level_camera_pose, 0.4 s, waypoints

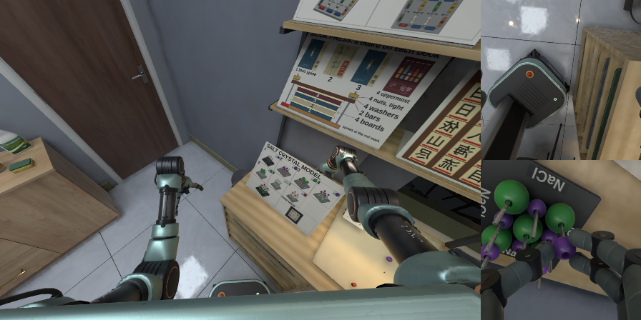R 438 738 511, -3 98 18, -98 -6 20, 11, tips 0 -14 146, 12 15 147, -12 14 146. L -232 653 333, 0 100 0, 65 0 76, 126, tips 0 75 145, 12 -74 147, -12 -74 147. Base. Camera 1619, 0 76 65, 100 0 0
R609685378497598518402494520011t500500500i500500500m500500500 L442663333500600500565500576126t500500500i500500500m500500500 B500500500

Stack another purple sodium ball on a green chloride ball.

R609687378498598518402494520000t500503499i500498499m500498499
